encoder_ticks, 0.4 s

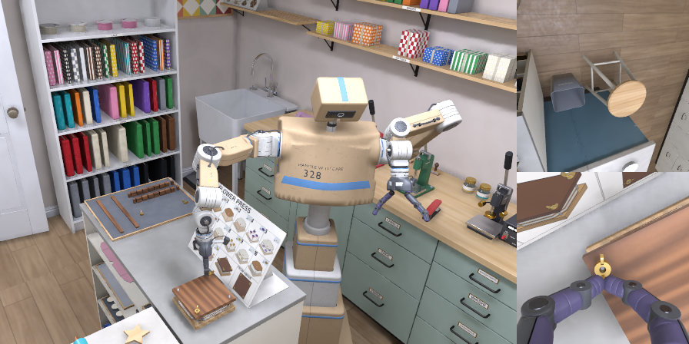R joints 101 46 -115 66 -74 15 100, 454 -449 944, 3 4 -100, 98 18 3, 0, tips 0 -6 145, 0 7 145. L joints 147 22 -116 113 -71 22 37, 420 205 1193, 42 7 -91, 68 63 36, 126, tips 0 101 127, 0 -100 130. Torso joints 549. Base. Camera 1688 -283 2031, -88 0 -48, -3 100 5
3195,2573,735,2801,1207,2219,3187,0,0,-6,145,0,7,145,3724,2293,730,3336,1243,2296,2471,126,0,101,127,0,-100,130,549,0,0,2048

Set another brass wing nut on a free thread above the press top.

3206,2612,747,2901,1209,2164,3828,0,0,9,137,0,-14,133,3726,2293,730,3334,1242,2299,2469,126,0,101,126,0,-102,129,547,0,0,2048
